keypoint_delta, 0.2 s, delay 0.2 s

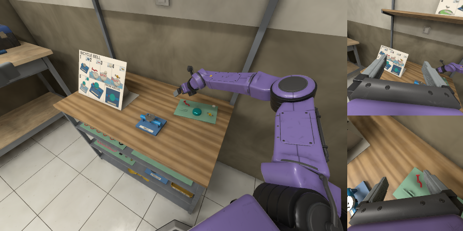R 55 485 671, -35 75 56, 87 4 49, 94. L -381 129 256, 7 7 100, 100 3 -7, 94. Base. Head -25 46. Camera 611, 0 72 70, 100 0 0

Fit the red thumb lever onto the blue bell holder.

R495538540524515516538505488 L500500500500500500500500501 B500500500
